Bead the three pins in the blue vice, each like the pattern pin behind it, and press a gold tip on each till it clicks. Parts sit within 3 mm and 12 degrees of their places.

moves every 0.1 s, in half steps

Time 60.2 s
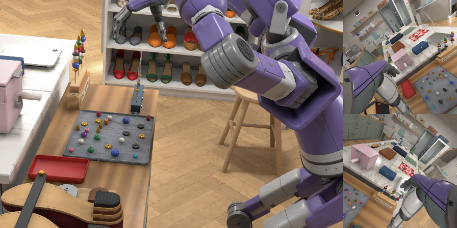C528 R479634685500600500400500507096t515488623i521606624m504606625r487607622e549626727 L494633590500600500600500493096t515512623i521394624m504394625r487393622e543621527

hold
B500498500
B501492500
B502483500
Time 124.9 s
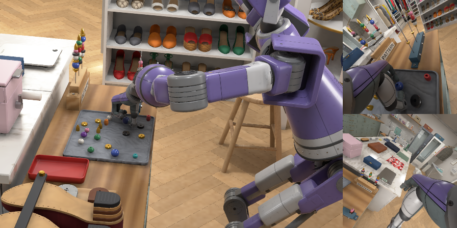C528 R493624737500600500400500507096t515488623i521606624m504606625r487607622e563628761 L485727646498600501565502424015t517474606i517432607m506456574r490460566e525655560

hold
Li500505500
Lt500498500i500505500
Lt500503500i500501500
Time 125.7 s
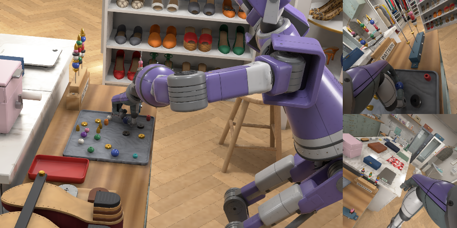C528 R493624737500600500400500507096t515488623i521606624m504606625r487607622e563628761 L485727646499600501565502424009t517471606i518437607m506456571r490460563e525655560

L500472503i500504499m500500497r500500497e500476500
L499452510t500496499i500505498m500500497
L496436524500498500500m500500497r500500497
L493426544m500500497r500499498
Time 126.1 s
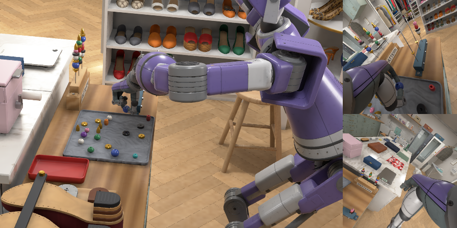C528 R493624737500600500400500507096t515488623i521606624m504606625r487607622e563628761 L484716649498600501566502425008t518470606i518437608m506456567r490460559e525649561

L492422559
L490422569m500499498r500499499e477456554
L489424571500498500500e482454558
L489424574501498501500r500499499e483460562
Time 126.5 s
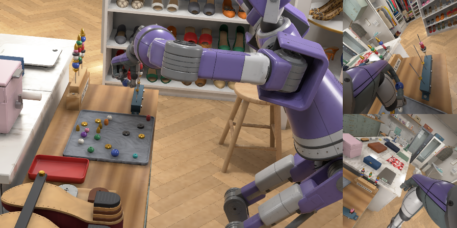C528 R493624737500600500400500507096t515488623i521606624m504606625r487607622e563628761 L482700664498600501566502425009t518470607i518437608m506455565r490458558e520640572

L489424574e486464565
L493426575e490462566
L499436578500498500500e493464572
L511450585
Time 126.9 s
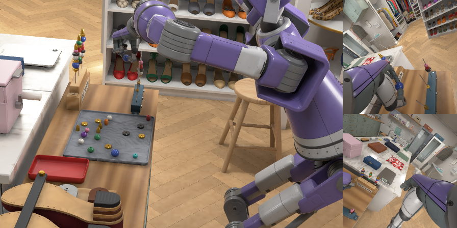C528 R493624737500600500400500507096t515488623i521606624m504606625r487607622e563628761 L481685680498600502567502426009t518470607i518437608m506455565r490458558e518633586

L527464592501498501500
L537482591
L542494585e504486575
L540504571
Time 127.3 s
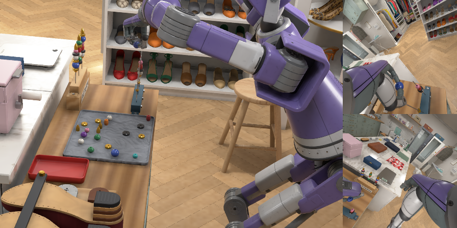C528 R493624737500600500400500507096t515488623i521606624m504606625r487607622e563628761 L489682699498600502567503426009t518470607i518437608m506455565r490458558e518629604

L531512554
L518516533501498499500
L506518514
L500512503
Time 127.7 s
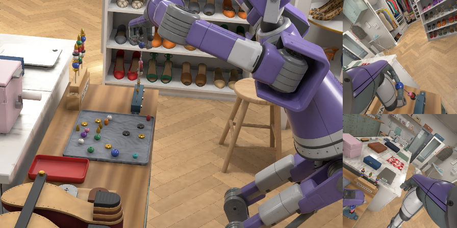C528 R493624737500600500400500507096t515488623i521606624m504606625r487607622e563628761 L492685705498600502568503427009t518470607i518437608m506455565r490458558e518630611

L500506500
hold
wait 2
L500502500
L501504501
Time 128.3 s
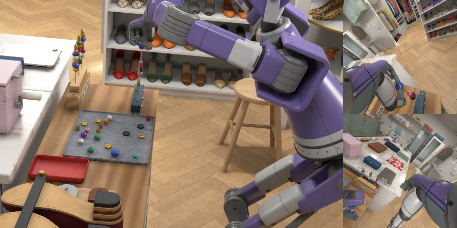C528 R493624737500600500400500507096t515488623i521606624m504606625r487607622e563628761 L492685705498600502568503427009t518470607i518437608m506455565r490458558e518631611

L501506501
L501506501
L500508500
L500508500
